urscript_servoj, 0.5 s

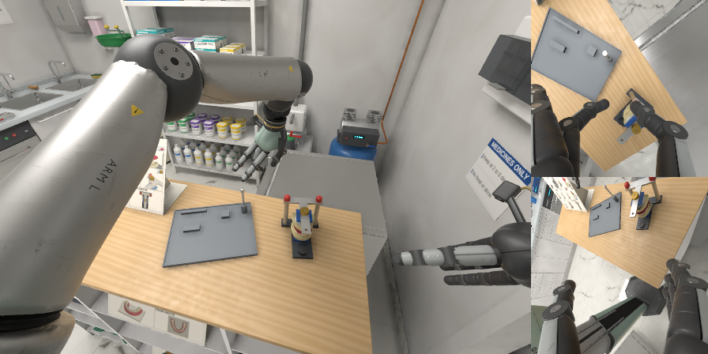R joints 53 74 -16 139 -78 28 -129, 393 -186 364, 20 64 -74, 42 -74 -52, 126, tips 0 -75 145, 23 74 147, 0 74 147, -23 74 147. L joints 118 0 -139 55 -68 40 -81, 706 154 276, 11 15 -98, 74 -67 -2, 29, tips 0 25 145, 23 -101 131, 0 -22 146, -23 -99 132. Torso joints 856. Base. Camera 139 19 695, 76 19 -62, 24 -97 0
servoj([0.9225, 1.2894, -0.2754, 2.4333, -1.3672, 0.4955, -2.2477]) # right
rq_move(0) # right
set_thumb([0.000, -0.075, 0.145]) # right
set_index([0.023, 0.074, 0.147]) # right
set_middle([0.000, 0.074, 0.147]) # right
set_ring([-0.023, 0.074, 0.147]) # right
servoj([2.0539, 0.0079, -2.4308, 0.9551, -1.1902, 0.6900, -1.4215]) # left
rq_move(196) # left
set_thumb([0.000, 0.025, 0.145]) # left
set_index([0.023, -0.101, 0.131]) # left
set_middle([0.000, -0.022, 0.146]) # left
set_ring([-0.023, -0.099, 0.132]) # left
set_torso([0.856])
set_base([0.000, 0.000, 0.0000])

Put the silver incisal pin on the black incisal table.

servoj([0.9269, 1.2849, -0.2793, 2.4309, -1.3714, 0.4936, -2.2481]) # right
servoj([2.0974, 0.1317, -2.4491, 0.9541, -1.2217, 0.5790, -1.6858]) # left
set_index([0.023, -0.104, 0.128]) # left
set_middle([0.000, -0.022, 0.147]) # left
set_ring([-0.023, -0.102, 0.130]) # left
